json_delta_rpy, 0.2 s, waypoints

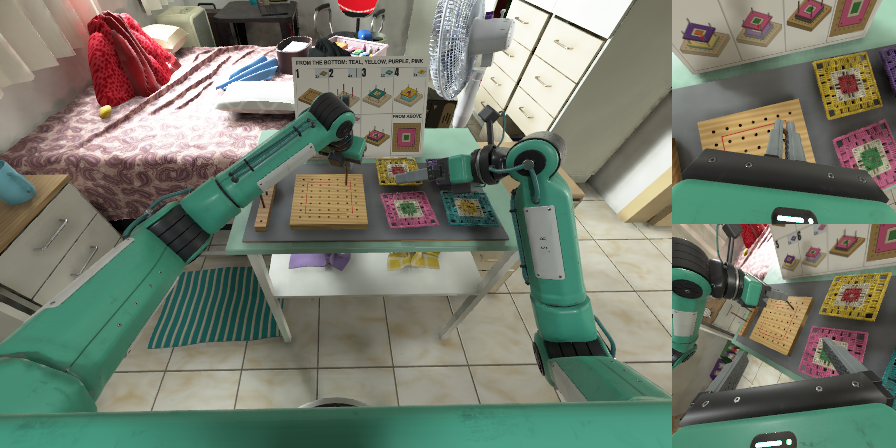R 588 -186 179, 48 66 -58, 54 -74 -41, 110. L 739 -43 101, 43 -19 -88, -40 -91 0, 5. Base. Camera 133 -3 557, 65 -1 -76, -2 -100 0

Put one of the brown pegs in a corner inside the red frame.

{"right": {"position": {"x": 0.0, "y": 0.0, "z": -0.1}, "rotation": {"roll": -0.1, "pitch": 0.0, "yaw": 0.0}}, "left": {"position": {"x": 0.0, "y": 0.2, "z": -10.1}, "grip": 0.00}}
